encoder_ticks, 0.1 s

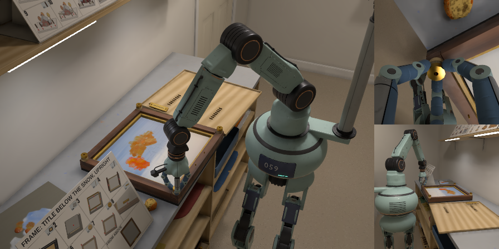R joints 38 37 107 8 31 106, 375 -299 75, 2 0 -100, -87 -49 -1, 21, tips 0 -18 146, 16 8 146, -16 10 146. Torso joints 299. Base. Camera 1312 151 1110, -74 -32 -59, -41 91 1
2475,2464,3268,2141,2397,3259,21,0,-18,146,16,8,146,-16,10,146,299,0,0,2048

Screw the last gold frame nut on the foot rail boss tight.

2476,2463,3269,2142,2398,3582,6,0,-10,143,4,4,141,-6,2,141,299,0,0,2048
